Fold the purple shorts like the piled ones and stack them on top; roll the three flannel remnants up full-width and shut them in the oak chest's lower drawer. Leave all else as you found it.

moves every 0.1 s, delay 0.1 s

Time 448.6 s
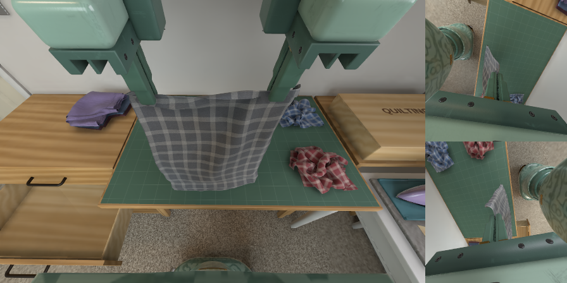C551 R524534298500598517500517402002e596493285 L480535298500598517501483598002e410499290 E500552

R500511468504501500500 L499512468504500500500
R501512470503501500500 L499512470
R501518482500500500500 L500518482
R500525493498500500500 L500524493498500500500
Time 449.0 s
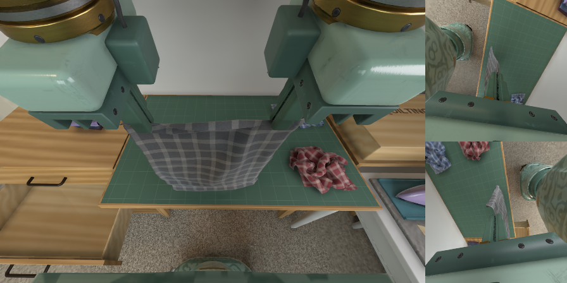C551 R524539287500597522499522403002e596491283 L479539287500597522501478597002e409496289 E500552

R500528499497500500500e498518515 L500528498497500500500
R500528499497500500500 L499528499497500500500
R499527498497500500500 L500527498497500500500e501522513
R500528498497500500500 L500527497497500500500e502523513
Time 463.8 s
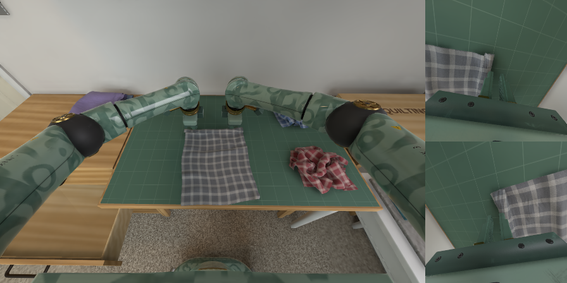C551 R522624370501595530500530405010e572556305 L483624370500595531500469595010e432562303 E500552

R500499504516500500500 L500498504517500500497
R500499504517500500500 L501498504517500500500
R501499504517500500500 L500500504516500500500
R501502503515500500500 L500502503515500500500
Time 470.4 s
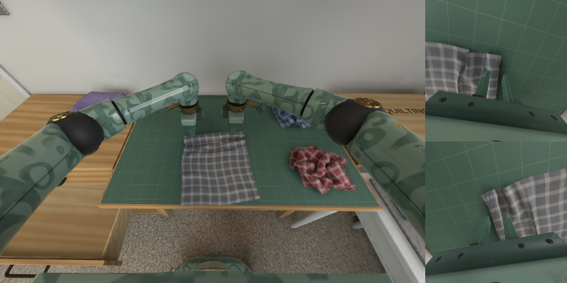C551 R522623360500600502500502400027e571555305 L482622358500600503501497600027e432561304 E500552

R500515502 L500514500
R501516500 L499516499
R500515499 L500515500
R500509499 L500509500
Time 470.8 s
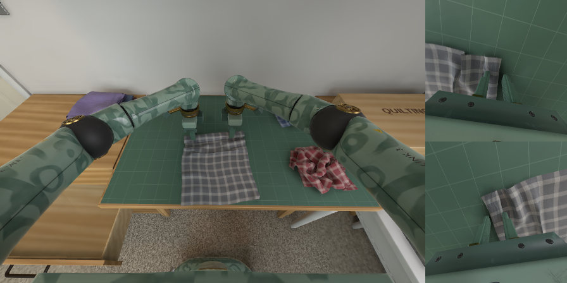C551 R521629361500600500500500400027e565558305 L482629359500600500501500600027e436564303 E500552

R501507499
hold
hold
R500500499500500500497 L500501498500500500497
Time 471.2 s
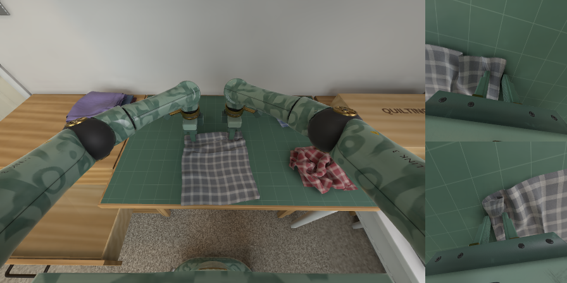C551 R521631361500600500500500400027e564559304 L482630359500600500501500600027e437565303 E500552

R500500497500500500496 L500501497500500500496
R500500496 L500500496
R500500496500500500497 L500501496500500500497
R500500496 L500501495
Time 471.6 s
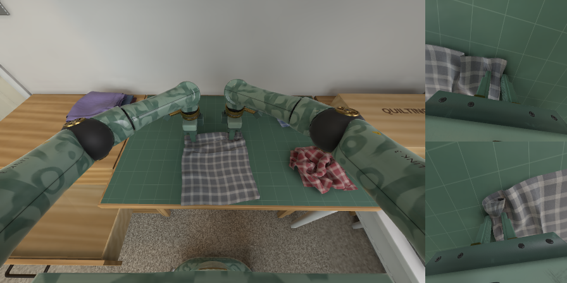C551 R521631360500600500500500400020e565560304 L482630358500600500501500600020e436565303 E500552

R500500496500500500497 L500501495500500500497
hold
R500500498500500500497 L500501498500500500497
R500500499
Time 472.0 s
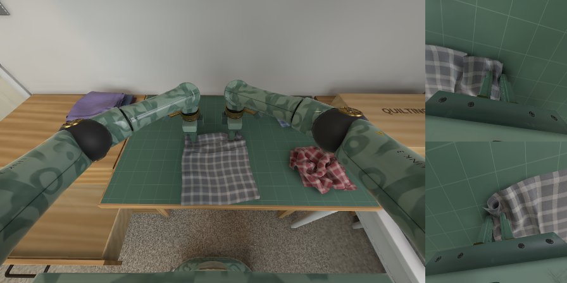C551 R521631359500600500500500400014e567560304 L482630357500600500501500600014e435565303 E500552

R500500500500500500497 L500501499500500500497
R500500499
R500500499500500500497 L500501499500500500497
hold
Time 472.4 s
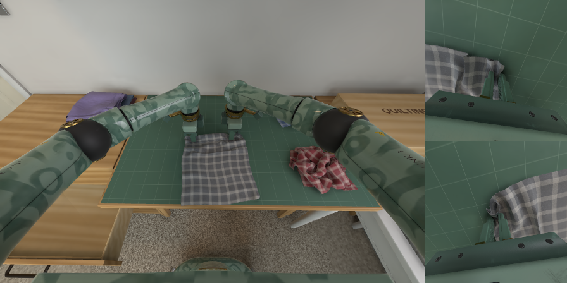C551 R521631359500600500499500400007e567560304 L483630357500600500501500600008e435565303 E500552

R500500499500500500497 L500501499500500500497
hold
hold
hold
R501498503501500500500 L500499503501500500500
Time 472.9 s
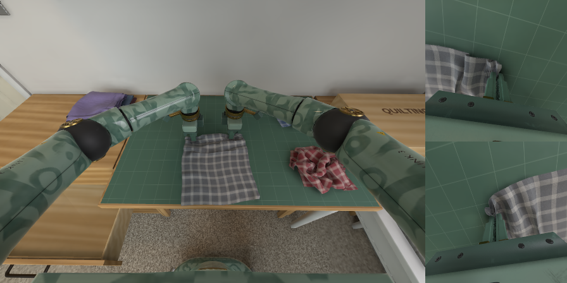C551 R521631359500600500499500400003e567560304 L483630357500600500501500600004e435565303 E500552

R501495505503500500500 L500496508503500500506
R500494507504500500500 L500494511504500500500
R500493507504500500500 L500494511505500501500
R499493506504500500500 L499493511505500501500
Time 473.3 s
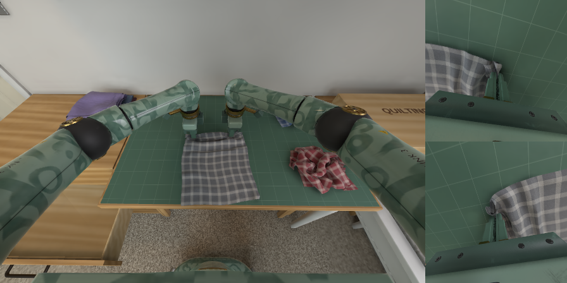C551 R521629361500600504499504400003e568559304 L482628360500600504501496600003e435565303 E500552

R500493506504500500500 L499493511504500500500
R500495507505500500500 L500495510505500499500
R500497509506500500500 L500498510506500500500
R500499509506500500500 L500499509506500500500
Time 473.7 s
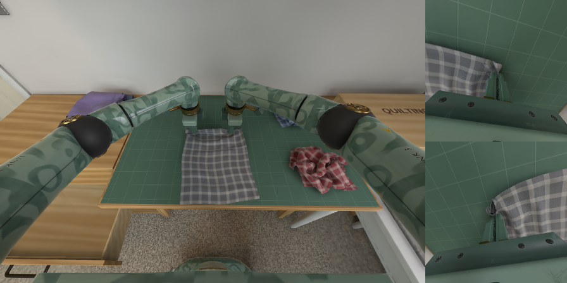C551 R521627364500599511499511401003e569558305 L482626364500599511501489599003e436563303 E500552

R500499509506500500500 L500499509506500500500
R501499509506500500500e503497501 L500499509506500500500
R500499509507500500500e503497501 L500499509507500500500
R500498509507500500500 L500498509507500500500
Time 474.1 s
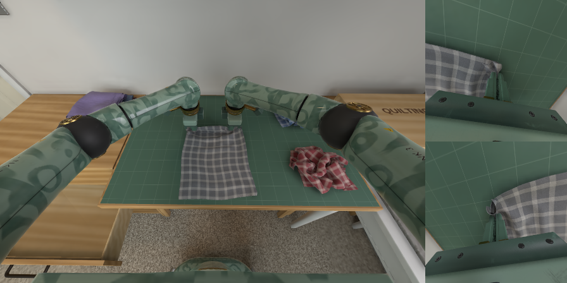C551 R522626368500598519499519402003e570557305 L482626368500598519501481598003e435564303 E500552

R500499508506500500500 L500498508506500500500
R500499505 L500499505
hold
hold
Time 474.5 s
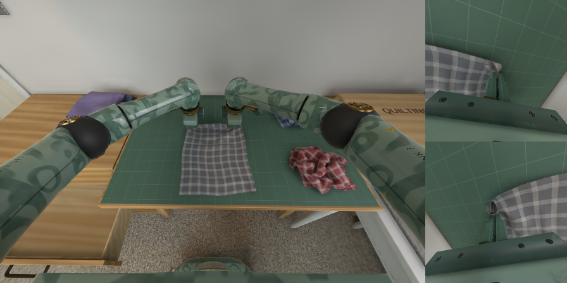C551 R522626371500597525499525403003e570557305 L482626371500597526501474597003e434564303 E500552

hold
R501496497507500500500 L500496497507500500500
R502493495513500500500 L499494494513500500500
R502492493515500500500 L499492492515500500500
R501493493516500500500 L499493492515500500500e477502494
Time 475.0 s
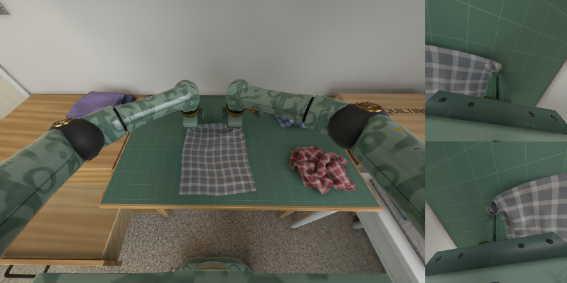C551 R522625370500594534499534406003e575556304 L482625370500594535501465594003e429565302 E500552

R501497492517500499500 L499497492517500500500
R501501491518500499500 L499501490518500500500
R501503489519500500500 L500503489519500500506
R500503490519500500500 L500503490518500500500
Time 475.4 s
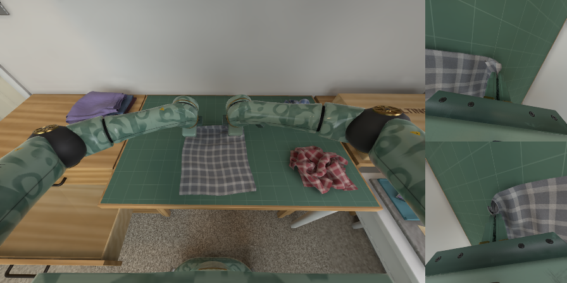C551 R522623367501583556500556417003e583558302 L482623367500583556500444583003e421568299 E500552

R500505492515500500500 L500505491515500500500
R500506494512500500500 L500507493512501500500
R501507495510500499500 L500507494510501500500
R501507495509500499500 L500506495509500500500
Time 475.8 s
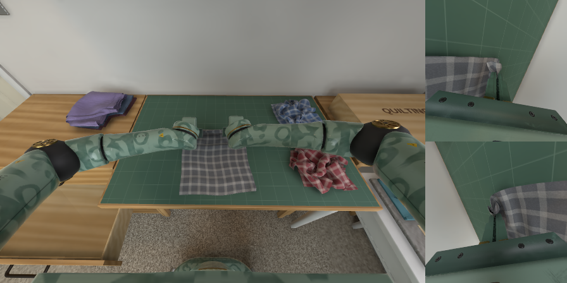C551 R522625363500568573499573432003e587564299 L482625364500568573501427568003e417574295 E500552

R500504496506500500500e499505498 L500504496506500500500
hold
hold
hold
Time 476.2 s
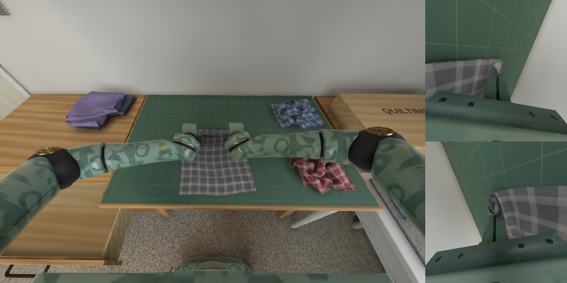C551 R522627362500562579500579438003e587567298 L482627362501561579501421561003e416577293 E500552

L500500500
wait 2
R500500495502500500500 L500500495502499500500
R500501491504500500500 L500500491504499500500
R500501492 L500500492503500500500
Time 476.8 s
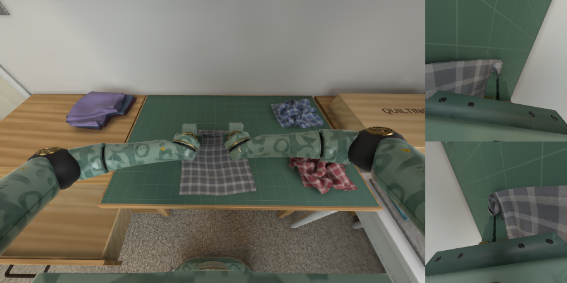C551 R522627361500561579500579439003e587567297 L482627362500561579501421561003e416577292 E500552

R500500496
L500500499
hold
R500499500500500500507 L500499499500500500510
